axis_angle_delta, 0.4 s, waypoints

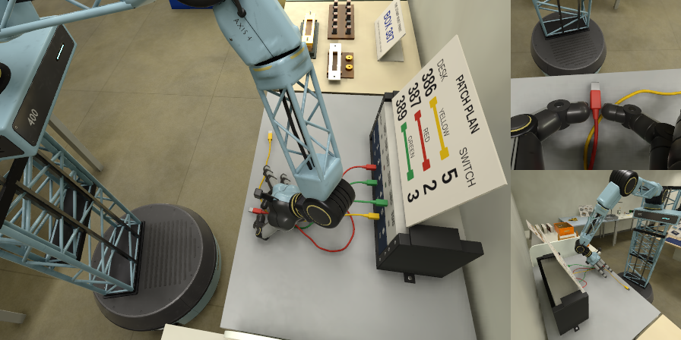R 570 -130 859, -52 36 -77, 43 89 13, 14, tips 0 -20 157, 30 121 160, 0 17 160, -30 123 158. Camera 586 -493 1625, -2 55 -83, 99 -11 -9

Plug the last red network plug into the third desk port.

position: 0.1 0.1 -0.3; rotation: 0.90 0.35 0.28 0.4; gripper: 0.8; thumb: 0.0 -0.1 0.1; index: 0.0 0.4 -0.4; middle: 0.0 -0.4 -0.1; ring: 0.0 0.2 -0.2
